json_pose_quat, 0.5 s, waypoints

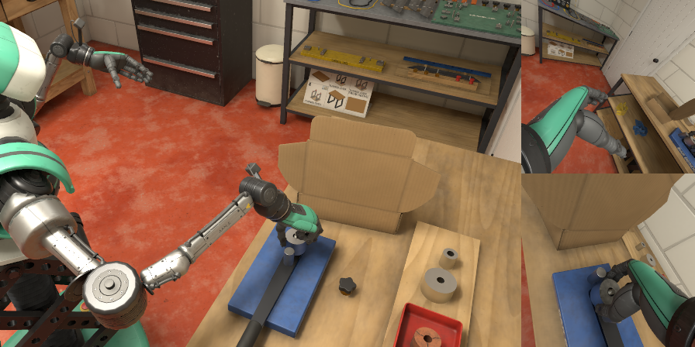R 577 -442 72, -1 0 -100, 97 -24 -1, 41, tips 16 15 124, 24 71 126, 6 72 125, -10 42 56, -22 41 51. L 427 216 222, 28 -85 -45, -91 -38 14, 96, tips 15 12 123, 21 -106 124, 4 -106 125, -13 -107 122, -28 -104 102. Base. Camera 123 -1014 891, 40 65 -65, 86 -51 1
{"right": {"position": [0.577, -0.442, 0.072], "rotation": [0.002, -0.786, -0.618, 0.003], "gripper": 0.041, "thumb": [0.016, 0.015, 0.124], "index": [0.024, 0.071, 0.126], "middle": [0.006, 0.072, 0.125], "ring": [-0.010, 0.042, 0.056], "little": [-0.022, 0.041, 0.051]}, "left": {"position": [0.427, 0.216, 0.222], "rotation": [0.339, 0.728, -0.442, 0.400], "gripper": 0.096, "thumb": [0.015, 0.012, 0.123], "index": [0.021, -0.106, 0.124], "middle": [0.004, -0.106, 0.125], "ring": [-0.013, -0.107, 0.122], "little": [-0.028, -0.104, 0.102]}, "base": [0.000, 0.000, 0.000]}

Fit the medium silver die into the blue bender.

{"right": {"position": [0.576, -0.442, 0.068], "gripper": 0.049, "thumb": [0.015, 0.011, 0.124], "index": [0.026, 0.076, 0.126], "middle": [0.006, 0.078, 0.126], "ring": [-0.010, 0.043, 0.056], "little": [-0.021, 0.042, 0.051]}, "left": {"position": [0.427, 0.217, 0.223], "rotation": [0.339, 0.727, -0.442, 0.401]}}
